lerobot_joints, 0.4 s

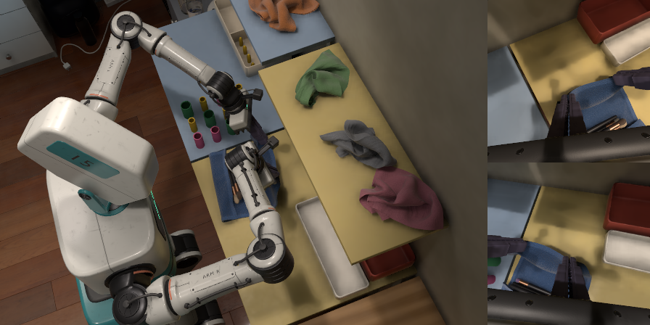R joints 103 8 -106 100 76 -65 93, 483 69 119, 39 18 -90, 11 -98 -15, 3. L joints 110 56 -119 114 -92 50 -143, 497 192 111, 32 -28 -90, -38 -91 15, 4. Torso joints 302. Base. Camera 267 -600 1515, 9 46 -88, 93 -35 -9
{"right_j1.pos": 103.2, "right_j2.pos": 8.1, "right_j3.pos": -106.1, "right_j4.pos": 99.5, "right_j5.pos": 75.9, "right_j6.pos": -64.6, "right_j7.pos": 92.6, "right_grip.pos": 2, "left_j1.pos": 110.2, "left_j2.pos": 56.2, "left_j3.pos": -118.7, "left_j4.pos": 114.1, "left_j5.pos": -91.7, "left_j6.pos": 50.5, "left_j7.pos": -142.8, "left_grip.pos": 3, "t1.pos": 301.8, "forward.pos": 0.0, "left.pos": 0.0, "turn_left.pos": 0.0}

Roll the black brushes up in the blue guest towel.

{"right_j1.pos": 99.6, "right_j2.pos": 4.0, "right_j3.pos": -112.0, "right_j4.pos": 91.0, "right_j5.pos": 68.7, "right_j6.pos": -61.9, "right_j7.pos": 91.3, "right_grip.pos": 0, "left_j1.pos": 103.9, "left_j2.pos": 49.6, "left_j3.pos": -120.1, "left_j4.pos": 108.4, "left_j5.pos": -105.6, "left_j6.pos": 43.9, "left_j7.pos": -134.8, "left_grip.pos": 0, "t1.pos": 300.6, "forward.pos": 0.2, "left.pos": 0.0, "turn_left.pos": 0.0}
